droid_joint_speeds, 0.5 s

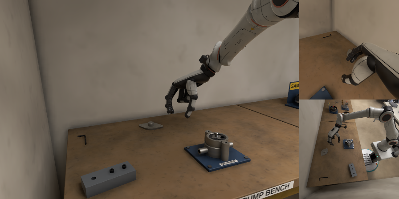R joints 26 41 73 28 67 -78, 742 -148 121, -11 32 -94, 96 29 -1, 66, tips 21 23 177, 33 108 178, 9 111 178, -14 57 94, -31 55 85. Torso joints 518. Base. Camera 64 348 399, 85 -45 -26, -47 -88 -3

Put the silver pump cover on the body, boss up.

[-0.34, 0.32, -0.49, -0.46, -0.62, 0.99, 0.66, 0.000, 0.016, -0.001, 0.000, -0.008, 0.000, 0.000, -0.014, 0.000, 0.000, 0.000, 0.000, 0.000, 0.000, 0.000, 0.000, 0.000, 0.000, 0.000]
